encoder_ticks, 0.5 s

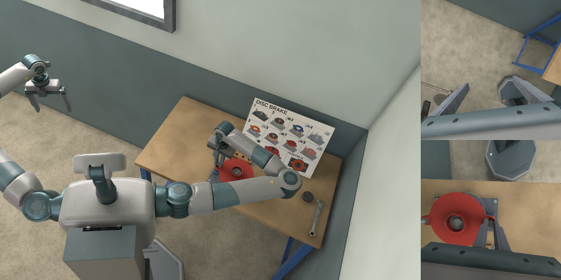R joints 79 87 -74 134 -87 94 -97, 379 -443 103, 0 -1 -100, 59 81 -1, 16. L joints 118 50 -102 97 -71 97 -133, 595 323 270, 0 0 -100, 0 -100 0, 128. Torso joints 666. Base. Camera -464 -218 1442, 59 -12 -80, -8 -99 8
2943,3039,1207,3576,1054,3118,949,16,3394,2611,882,3150,1241,3152,530,128,666,0,0,2048

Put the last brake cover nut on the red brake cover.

2914,3032,1235,3569,1056,3119,1784,6,3393,2611,882,3149,1241,3152,529,128,665,0,0,2048
